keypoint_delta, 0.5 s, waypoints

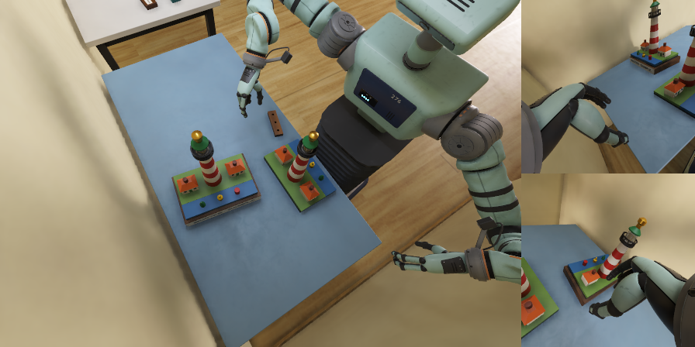R 3 565 451, 20 96 -18, -67 0 -75, 34, tips 12 8 104, 13 71 105, 5 37 62. L 399 598 52, -17 90 40, 92 0 40, 59, tips 12 -4 104, 18 -76 105, 4 -75 105. Base. Camera 819, 4 92 39, 100 -5 0

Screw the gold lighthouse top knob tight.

R439552547531488498536487479t500496500i500504500m500500500 L500500500504500501496501498t500500500i500500500m500500500 B500500500
